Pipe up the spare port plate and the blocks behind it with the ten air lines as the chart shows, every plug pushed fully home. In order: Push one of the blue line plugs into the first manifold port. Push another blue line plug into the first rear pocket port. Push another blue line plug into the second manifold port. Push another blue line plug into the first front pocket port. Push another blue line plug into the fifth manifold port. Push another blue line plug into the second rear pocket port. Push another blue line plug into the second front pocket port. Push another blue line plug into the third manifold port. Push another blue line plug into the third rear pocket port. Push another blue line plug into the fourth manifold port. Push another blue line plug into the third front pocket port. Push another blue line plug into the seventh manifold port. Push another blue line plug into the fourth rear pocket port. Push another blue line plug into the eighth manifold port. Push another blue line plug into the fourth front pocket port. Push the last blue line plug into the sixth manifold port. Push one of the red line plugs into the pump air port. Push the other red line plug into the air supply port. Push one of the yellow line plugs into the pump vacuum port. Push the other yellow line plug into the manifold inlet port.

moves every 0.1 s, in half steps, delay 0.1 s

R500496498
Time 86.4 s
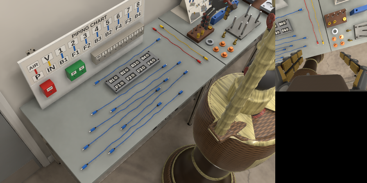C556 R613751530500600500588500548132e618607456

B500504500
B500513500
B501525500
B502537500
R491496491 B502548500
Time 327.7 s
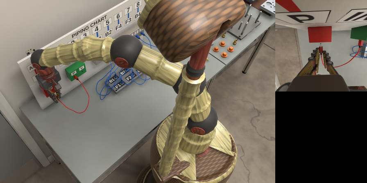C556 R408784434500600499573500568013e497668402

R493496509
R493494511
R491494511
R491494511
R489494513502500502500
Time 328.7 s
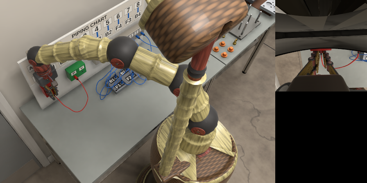C556 R404784438501600500573500568013e494672404

R500494502
R504496498500500502500
R504496496
hold
hold
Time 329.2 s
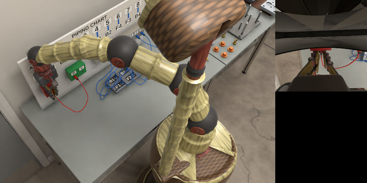C556 R404784438500600499573500568013e494671404

R504496498500500500510
Re500528498
Re500528498
hold
hold
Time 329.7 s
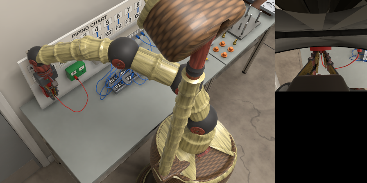C556 R404784438500600500573500568019e495672404

hold
R504490498
R506482497
R513466491
R522450480
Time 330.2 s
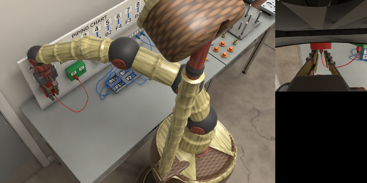C556 R405781437500600499573500568023e497670403

R536438473500504500500
R554438472500510500500
R573452486500520500500
R590472508500530500500
R602490531498540498500
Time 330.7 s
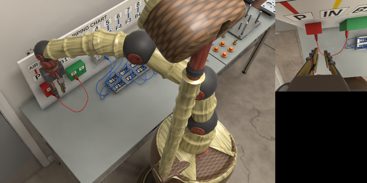C556 R420769433499600500582501557023e512657398

R607502545498546498500
R610510551500550498500
R612512554500552498500
R612510554500552498500
R610510553500552498500
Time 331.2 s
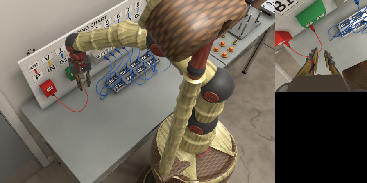C556 R449771446499600499599501515023e529650400

R610512553500552498500
R612512554500550498500
R612510554502550498500
R612510554502552498500
R612510554500552498500
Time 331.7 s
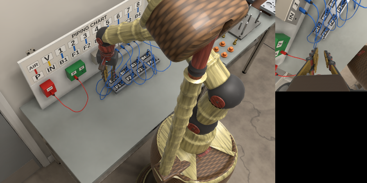C556 R478775460499600500595501468023e543647400

R612510554500552498500
R610512553502550498500
R612512554502550496500
R612510554500552496500
R612510556500552498500
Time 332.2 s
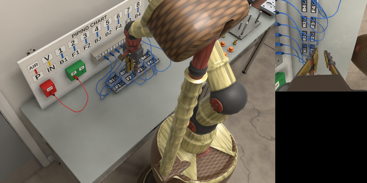C556 R507779473499600499570500428023e552646403

R612512556502552498500
R612512554502552498500
R612512554500550498500
R612510556500550496500
R612510556502552496500
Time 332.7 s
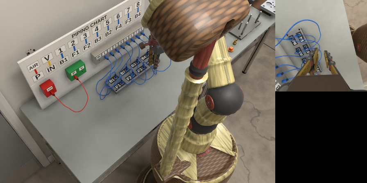C556 R537782487499600499529499404023e560647410

R612510556502552498500
R612512554502550498500
R612512554500550496500
R612512554500552496500
R612512554502552498500
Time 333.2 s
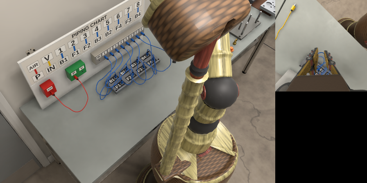C556 R566786501499600499482499402023e568651420

R610510553502552498500
R610510553502552496500
R610512553500550496500
R608512553500548498500
R600518551502544498500
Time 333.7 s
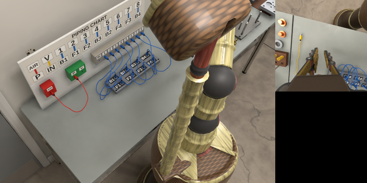C556 R592790514499600499443499418023e577656431

R591528544502536496500
R577538537502524496500
R566550532502512498500
R554554525502504498500
R544552522
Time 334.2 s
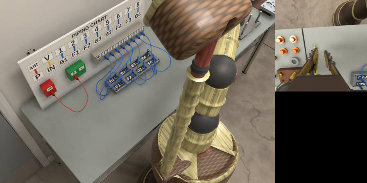C556 R615802524499600499425499434023e590669445

R533540517
R521526510502500498500
R512512505
hold
hold
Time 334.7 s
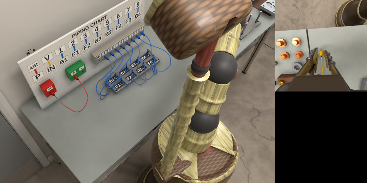C556 R621809527500600500425500434023e594674449

R500496498
hold
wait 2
R496496498
hold
hold
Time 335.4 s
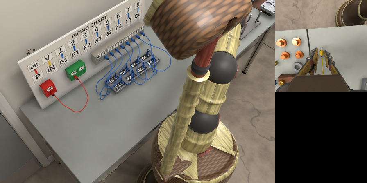C556 R620809527500600500425500434023e593674449

hold
R492506505
R483516515
R476526522500498500500
R476532522
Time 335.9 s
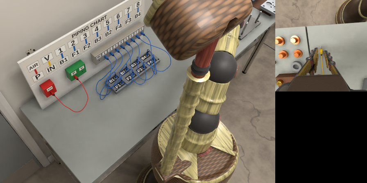C556 R618812530500600500425500434023e593676451

R483532515500498500500
R492528503
R498520498
R500514496
hold
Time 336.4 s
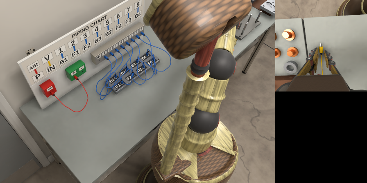C556 R616820533500600499426500433023e592682456

hold
hold
R498502498500500500490
R498502498500500500490
R498502498500500500490
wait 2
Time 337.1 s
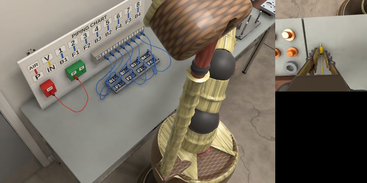C556 R616820533500600500426500433021e592683456

R498502496500500500482
hold
hold
hold
hold
hold
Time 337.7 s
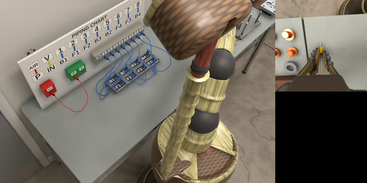C556 R616820533500600500426500433013e592683456

hold
hold
hold
R498494496
R499484494
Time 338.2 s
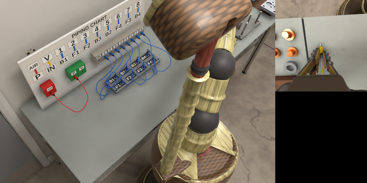C556 R615820533500600500426500433013e592682456

R501462492500496500500
R503440490500492500500
R507416483500482500500
R510400475500474500500
R515384469500466500500
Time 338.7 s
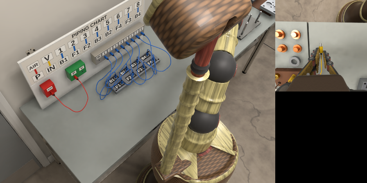C556 R617804530500600501434501424013e591671448

R515378463498460500500
R510380457498458500500
R502388448496458500500
R490398433496458500500
R476408422498458500500
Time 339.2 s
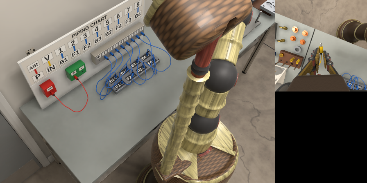C556 R618777520501600501463501407013e589657435

R463420411498458502500
R454430408498456502500
R441446409496458500500
R429462412496458500500
R419476417496458502500
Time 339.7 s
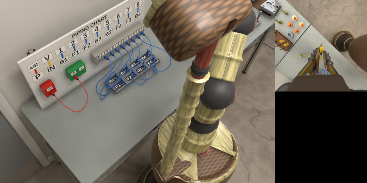C556 R606759497501600501501501400013e580642410

R411486418498458502500
R409490418498460502500
R407490416498460502500e477494420
R404492420498460502500
R402494422498458502500
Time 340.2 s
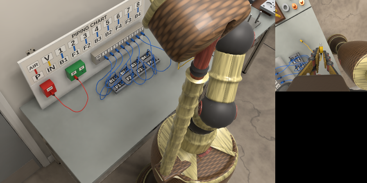C556 R579756474501600501541500409013e570637382

R402492428498458502500
R400496429498458504500
R397498431498460504500
R397498431498458504500
R397496433498458504500
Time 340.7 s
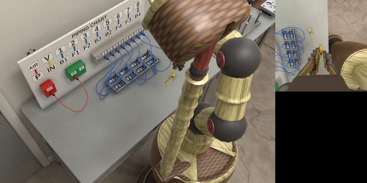C556 R552756456502600501572500431013e572637366

R397498433498458504500
R395498435496460504500
R393500439496460504500
R392502445498458504500
R390502447498458504500
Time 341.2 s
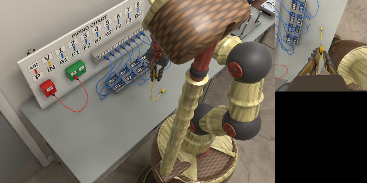C556 R527756442502600501591499458013e576637365

R390502449498460504500
R390502449498460504500
R390504451498458504500
R389504457498458504500
R394506477498460504500
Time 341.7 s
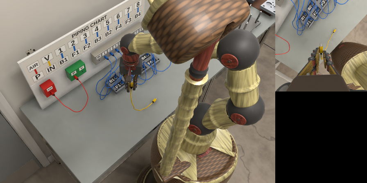C556 R494758428501600501600499499013e568636377

R400510500498460504500
R407516532498458502500
R415522559500458502500
R417524577500458504500
R421524584500460504500
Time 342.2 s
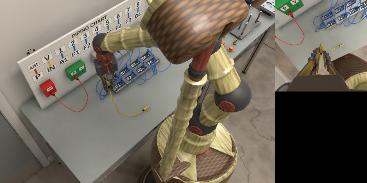C556 R469763438501600499593499536013e545640391

R423524586502460502500
R423526586504460502500
R429530578504464502500
R440534565502472502500
R458542549502482502500
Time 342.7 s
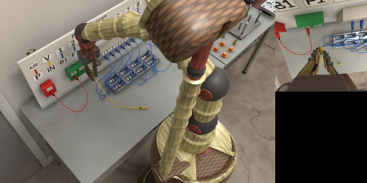C556 R451770458501600499578499562013e528648405

R471546536502490502500
R482546523
R487540517
R491530509
R496518506
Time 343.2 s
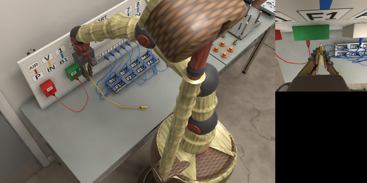C556 R445782466501600499574500567013e517657413

hold
R502498500
hold
Re500518500
hold
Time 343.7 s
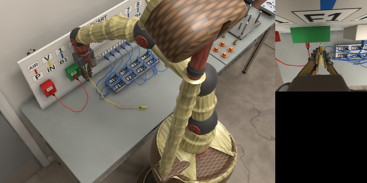C556 R444784467501600500574500567013e516658414

hold
hold
R500496504500498502500
R497496508500496502500
R495496512500496500500
R493496511
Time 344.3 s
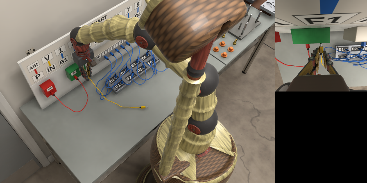C556 R443784468500600500573500568013e516660414

R491494511
R489494511
R489494513502500502500
R489492515
R487492515504500504500
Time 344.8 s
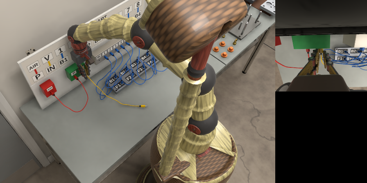C556 R441784470501600499572500569013e513662417

R487492515
hold
hold
R498494504
R502496500502500502500
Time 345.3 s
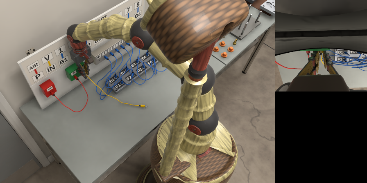C556 R440784471501600499572500569013e513663417

R502496498
hold
hold
R502496498500500502510
hold
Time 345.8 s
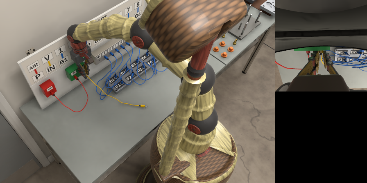C556 R440784471500600500572500569013e513662417

hold
hold
hold
R504496498
hold
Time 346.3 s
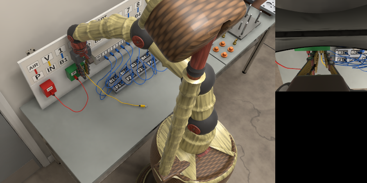C556 R440784471500600500572500569023e514662417

hold
R504492498
R504484496
R511468491
R522452482
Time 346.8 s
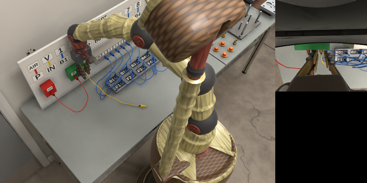C556 R440782471500600500572500569023e515660415

R535440471500504500500
R545438462500510500500
R556448461500522498500
R563464465500538498500
R566482473498550500500
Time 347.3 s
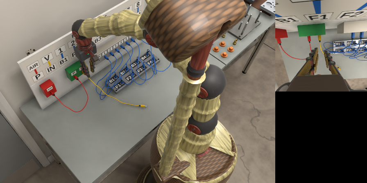C556 R451769462500600501580500560023e528649406

R568494480498560500500
R570498482498566498500
R570500482498568498500
R570500482500568500500
R570500482500568500500
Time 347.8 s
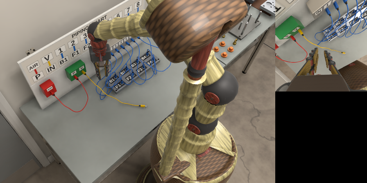C556 R468768456500600500600500506023e540644399

R570498482500568498500
R568500484500568498500
R568500484500566500500
R570500482498566500500
R570500482498568500500
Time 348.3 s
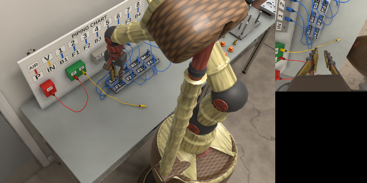C556 R484769452500600501588501452023e550641394

R570500484500568498500
R568500482500568498500
R568500482500568500500
R568502482500566500500
R568504484500564498500
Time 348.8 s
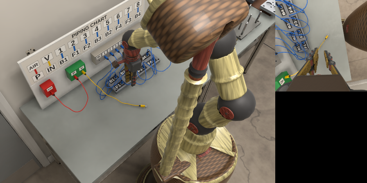C556 R504770447499600500536501407023e563638384

R559512487500556498500
R547528488500544500500
R533548493500530500500
R518564496500516498500
R508576499500506498500
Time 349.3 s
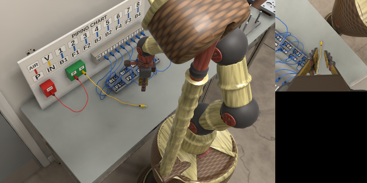C556 R516776444499600500497500400023e565639381

R506582499
R506578499
R504568498
R504552496
R504534496
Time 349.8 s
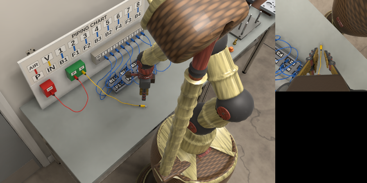C556 R517799443501600500494500400023e554646395

R502516500
R502506500
hold
hold
hold
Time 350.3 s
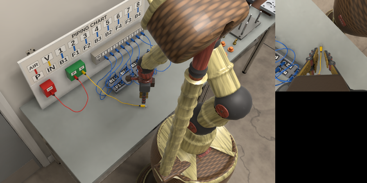C556 R517803443501600500495500400023e553647397

hold
hold
R506496501
Re511518489
R504498500
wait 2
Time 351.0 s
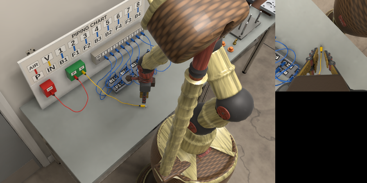C556 R517803443500600500495500400023e554648396

R498508500
R494520499500502500500
R488536501498506500500
R484546503498506502500
R486548501500504502500
